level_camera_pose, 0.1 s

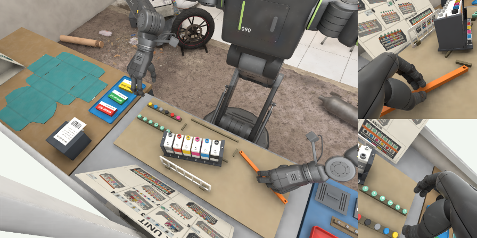R -166 568 539, 0 100 0, -55 0 -84, 64, tips 15 7 124, 24 86 126, 7 87 126, -10 41 65, -21 39 60. L 241 734 242, -35 89 30, 90 23 36, 5, tips 15 -35 125, 23 -54 125, 7 -57 126, -10 -43 57, -22 -42 52. Base. Camera 772, -7 83 56, 100 8 0
R459642385500600500445500416064t500500500i500500500m500500500r500500500l500500500 L560683311465589530590523536005t500500500i500500500m500500500r500500500l500500500 B500500500

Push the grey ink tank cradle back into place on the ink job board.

L560683311465589530590523536000t498494498m500505498r500500501l501501500
